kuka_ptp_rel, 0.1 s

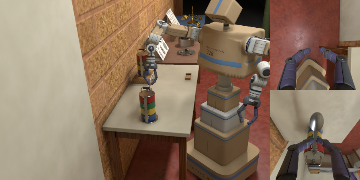R joints 113 24 -117 75 -56 19 16, 552 -200 947, 27 24 -93, -65 76 0, 4, tips 0 -10 146, 0 11 146. L joints 113 78 -121 124 -61 -21 -95, 385 437 860, 43 4 -90, 65 -71 27, 25, tips 0 21 145, 0 -20 146. Torso joints 454. Base. Camera 1558 1142 1722, -49 -75 -44, -81 58 -9

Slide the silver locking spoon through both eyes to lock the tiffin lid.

R: PTP_REL {A1 -0.78, A2 -2.74, A3 -0.55, A4 -4.42, A5 0.18, A6 1.65, A7 -0.93}
R: GRIP(0.0)
L: GRIP(25.4)
